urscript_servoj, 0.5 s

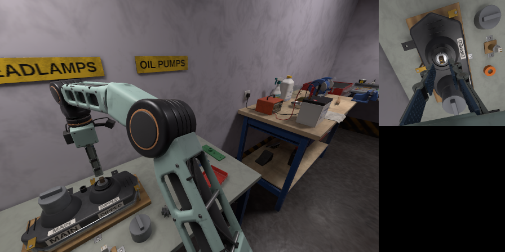R joints -19 34 26 62 -15 87 -68, 507 320 214, 0 0 -100, -93 -35 0, 32. Torso joints 226. Base. Camera 8 110 593, 86 -25 -44, -28 -96 0
servoj([-0.3398, 0.5969, 0.4546, 1.0811, -0.2531, 1.5106, -1.1951])
rq_move(197)
set_torso([0.226])
set_base([0.000, 0.000, 0.0000])

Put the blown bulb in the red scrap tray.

servoj([-0.3294, 0.5918, 0.4533, 1.1445, -0.2532, 1.4509, -1.1921])
